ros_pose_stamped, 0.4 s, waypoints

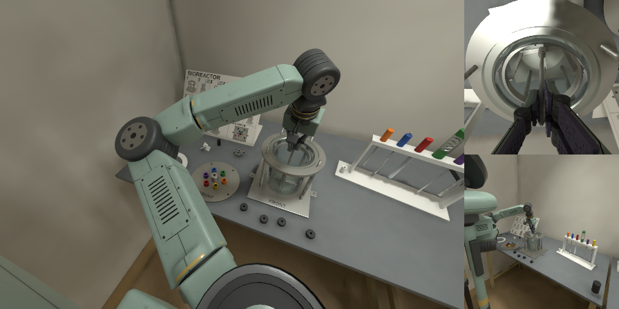R 685 -3 993, 30 -6 -95, 17 98 0, 7. Base. Head 22 45. Camera 232 30 1350, 66 26 -70, 37 -93 0
pose: {position: {x: 0.6847, y: -0.0030, z: 0.9927}, orientation: {x: 0.086, y: 0.984, z: -0.015, w: 0.154}}
gripper: {position: 0.0066}
base: {forward: 0.0000, left: 0.0000, turn_left: 0.000}
head: {pan: 0.378, tilt: 0.778}

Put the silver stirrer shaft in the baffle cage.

pose: {position: {x: 0.6848, y: -0.0035, z: 0.9930}, orientation: {x: 0.082, y: 0.985, z: -0.016, w: 0.154}}
gripper: {position: 0.0238}
base: {forward: -0.0001, left: -0.0001, turn_left: 0.000}
